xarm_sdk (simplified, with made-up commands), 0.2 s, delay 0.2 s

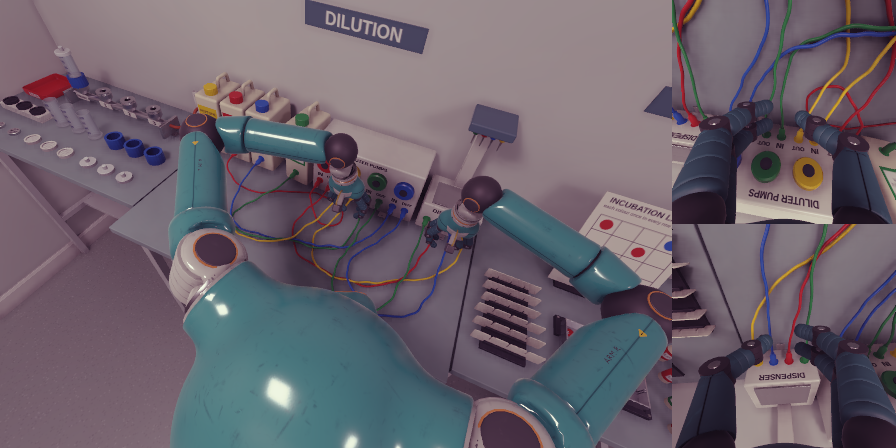R 482 -73 140, 23 7 -97, -15 99 3, 24, tips 0 -21 146, 12 19 147, -12 19 147. L 444 181 138, 27 -7 -96, -16 98 -12, 23, tips 0 21 145, 12 -20 147, -12 -20 147. Base. Camera -114 -54 784, 58 28 -76, 52 -85 8
right.set_servo_cartesian([481.6, -73.1, 140.0, 178.0, 13.9, -171.8])
right.set_gripper_position(159)
right.move_thumb(0.0, -21.2, 145.6)
right.move_index(11.5, 19.5, 146.5)
right.move_middle(-11.5, 19.4, 146.7)
left.set_servo_cartesian([444.4, 180.9, 138.3, -173.0, 14.6, -169.1])
left.set_gripper_position(158)
left.move_thumb(0.0, 20.8, 145.3)
left.move_index(11.5, -19.8, 146.6)
left.move_middle(-11.5, -19.8, 146.6)
base.move(0.0, 0.0, 0.0)

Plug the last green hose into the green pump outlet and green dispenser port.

finish()
